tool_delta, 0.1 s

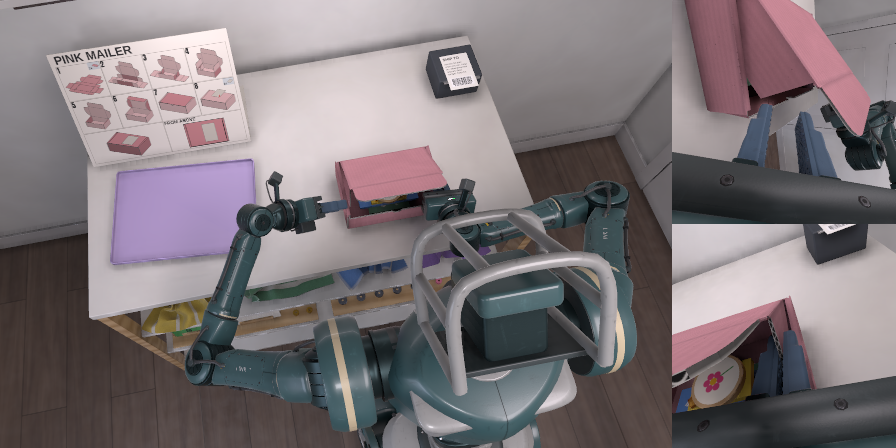R 218 1126 624, -16 38 91, 99 7 14, 2. L -16 1094 536, 80 47 37, 56 -80 -20, 24. Base. Camera 2032, -2 91 41, 100 2 0

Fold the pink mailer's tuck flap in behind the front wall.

R500500500500501500498 L502507498485487477500 B500500500
